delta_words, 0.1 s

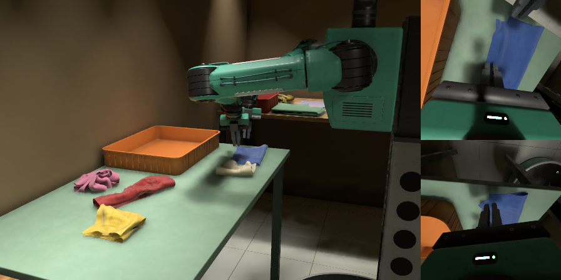R 152 435 1715, -8 98 -20, 99 6 -13, 6. L 102 436 1598, 10 96 27, 99 -7 -12, 6. Base. Camera 489, 0 26 97, 100 1 0

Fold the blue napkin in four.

R left 1 up 6 away 1 tipaway 2 ccw 8 tipleft 2 open 7 L left 1 up 6 near 14 tipnear 3 ccw 8 tipright 1 open 7 B500500500
